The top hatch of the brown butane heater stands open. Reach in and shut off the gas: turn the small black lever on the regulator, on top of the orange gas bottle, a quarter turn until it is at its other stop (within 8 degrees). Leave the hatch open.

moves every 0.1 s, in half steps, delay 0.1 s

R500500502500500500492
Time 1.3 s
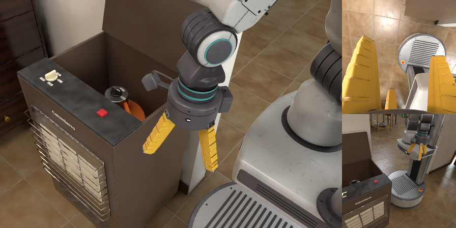C546 R516624347495600498524503597101e562515363

R499500506500504500500
R495502513500508500487
R488504528500518500500
R480506545500530500486
R471508561498542500500
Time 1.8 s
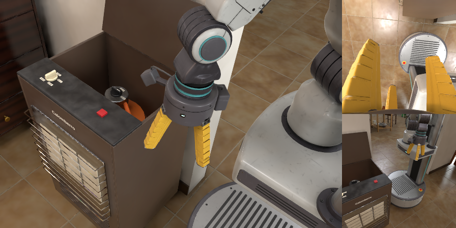C546 R514624350495600499534503594087e561515364

R464512576498552500494
R459516589498560500500
R455518597498562500493
R455520599498562500500
R455522599498562500493
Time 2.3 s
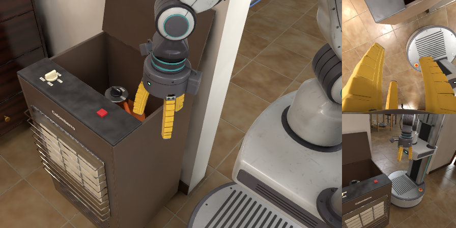C546 R504628372496600500576503565074e553518373

R455524599498562500500
R455526599498560500493
R455528599498560500500
R455528597498558500493
R456530595500556500500
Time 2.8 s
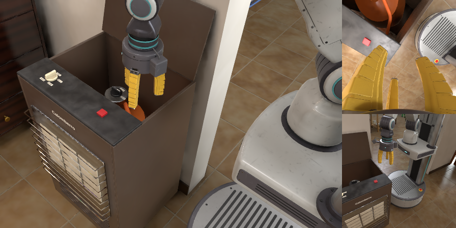C546 R490636401498600501600502508060e539530389

R458532595500556502493
R458536595500556502500
R456538593500556500493
R456540591498556500500
R459544589500556500493
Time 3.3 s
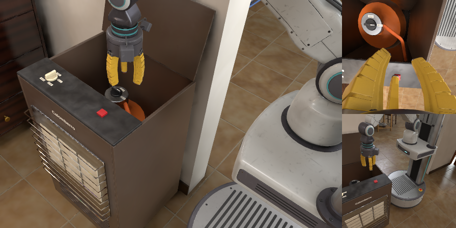C546 R479645423499600501592502462049e531543401

R462548586500558502500
R462552582500562502496
R467552571500560500500
R474552558500554500500
R479544541500546502500
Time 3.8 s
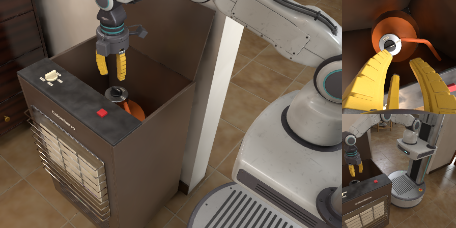C546 R470659444500600500558500419042e523568414

R488536526500536502500
R493524515500526500500
R496516507500516500500
R497508504502508502500
hold
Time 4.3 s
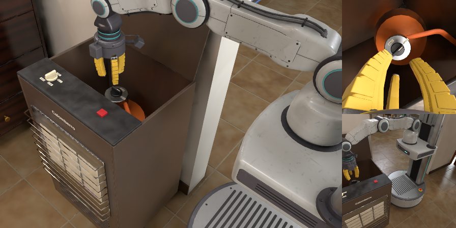C546 R467667450500600500535500406042e522585418

hold
R502498500500500500500
hold
R504516501
R508542502
R508558502
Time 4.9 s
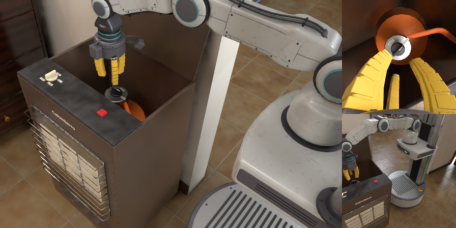C546 R467668450500600500534500406042e522585418

R507560504500500500488
R504550503
R504536501
R502518500
R502506500
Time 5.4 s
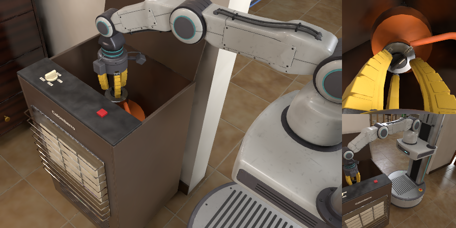C546 R469682450500600500534500406042e522596418

hold
R500500498500498500468
hold
R500500500500500500500
hold
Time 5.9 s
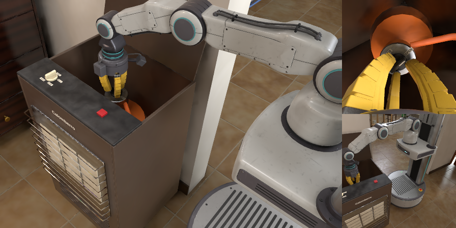C546 R469683450500600500535500406020e522597418

hold
hold
hold
hold
R500502500500496500500
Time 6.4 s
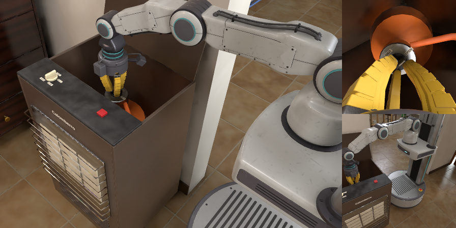C546 R469682450500600500535500406013e522597418

R500502500500478500500
R502502500500456500500
R502502500500430500500
R504502501500410500500
R504500501500402500500
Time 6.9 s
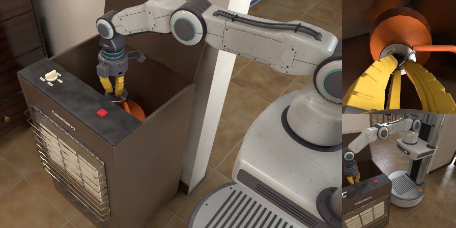C546 R469682450500600500561500421013e522597418

R504500501500400500500
R504500501500400500500
R504502503500402500500
R504502503500412500500
R502500502500426500500
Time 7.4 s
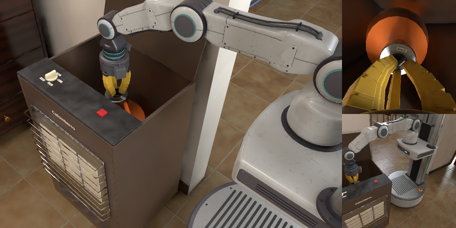C546 R470682450500600500600500506013e522594419

R502500502500448500500
R502502502500468500500
R500502502500484502500
hold
R500502502500496500500
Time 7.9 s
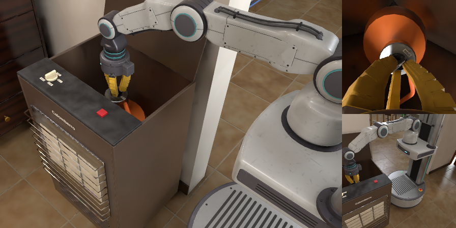C546 R470682450500600500593500538013e522594419

hold
hold
R500502502500496500518
hold
hold
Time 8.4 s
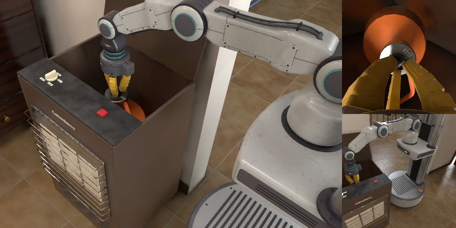C546 R470682450500600500592500538013e522594419

hold
hold
hold
hold
hold
hold
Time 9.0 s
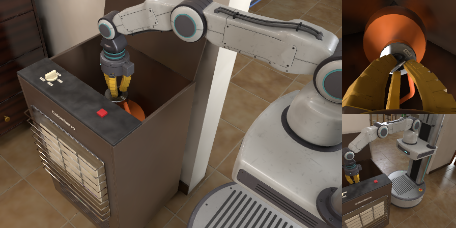C546 R470683450500600500592500539021e522595419

hold
R502496500500500500512
R504476501
R504452501502500502517
R504432499505500507500
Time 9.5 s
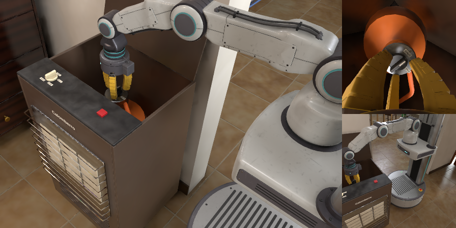C546 R470679450500600500592500540046e522588419

R509424494506500511500
R512420492507500514511
R519422490510500519500
R523424486514500521500
R530426484515500526512
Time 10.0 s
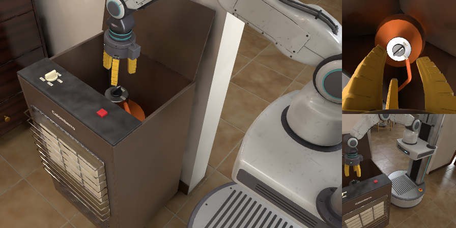C546 R472661449489599507591508540067e526563416

R535430481517500528500
R541432478518500530518
R547434473520500533500
R554436468521500535515
R561438464523500537500
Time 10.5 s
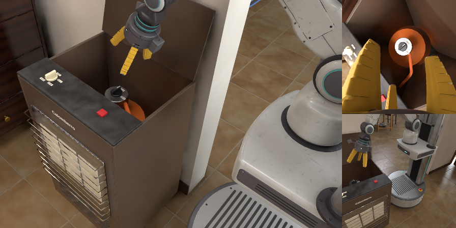C546 R482642443462590523587525543092e541536408

R567440461524500540500
R561450464521500535500
R548464473515500528500
R528482485509500516500
R511494494
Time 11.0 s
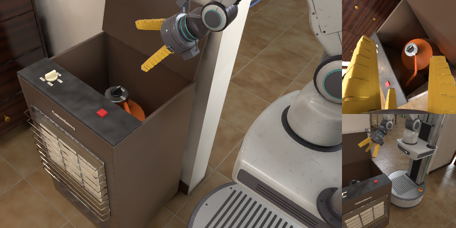C546 R497627434436567539575543550101e553523400

R502500500500500502500
hold
hold
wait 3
R502502502500500500500
hold
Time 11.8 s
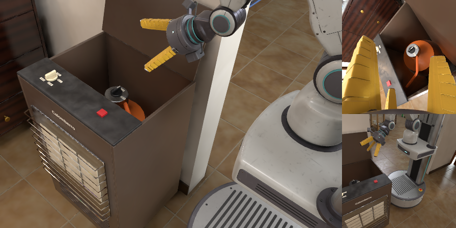C546 R498627433434564540574545550101e553523400

hold
hold
hold
hold
hold
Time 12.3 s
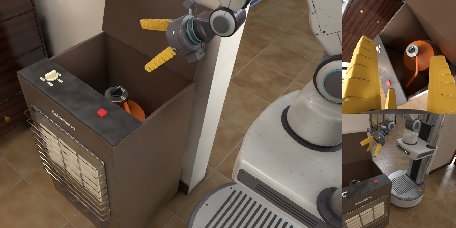C546 R499627433434564540574544550101e552523400

hold
hold
hold
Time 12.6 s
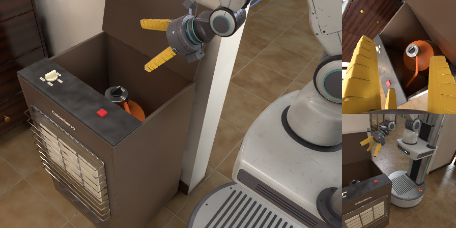C546 R499627433435564540574544550101e552523400

hold
hold
hold
hold
hold
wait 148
done
